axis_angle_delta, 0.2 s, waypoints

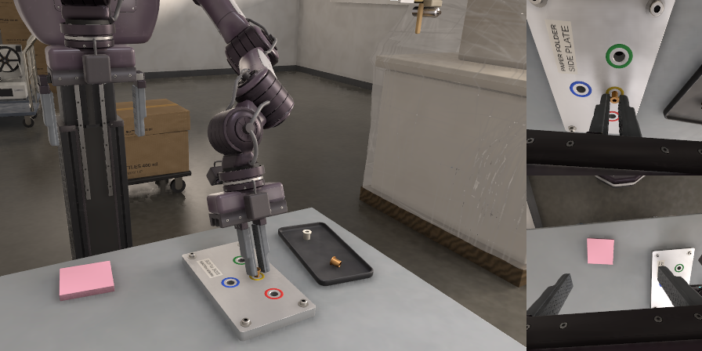R 504 -87 230, 0 0 -100, 0 100 0, 110. L 655 101 34, 34 2 -94, 0 100 3, 11. Camera 1201 -211 421, -81 47 -35, 49 87 3

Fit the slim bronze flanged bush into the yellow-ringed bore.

right position: 0.1 0.0 0.0
left position: 0.0 0.0 -0.4; rotation: -0.86 -0.28 -0.42 0.1; gripper: 0.0
